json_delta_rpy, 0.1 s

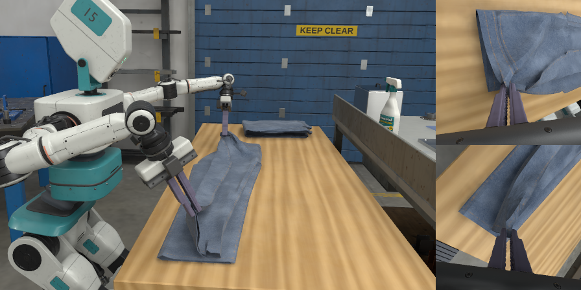R 486 -431 124, 38 27 -89, 71 53 46, 8. L 481 544 79, 0 -39 -92, 2 -92 39, 6. Base. Camera 630 -1309 517, -9 96 -26, 99 10 1

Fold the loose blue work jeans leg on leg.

{"right": {"position": {"x": -8.4, "y": -1.0, "z": -4.8}, "rotation": {"roll": 0.5, "pitch": -0.5, "yaw": 0.2}, "grip": 0.05}, "left": {"position": {"x": -0.9, "y": -0.4, "z": 3.1}}}
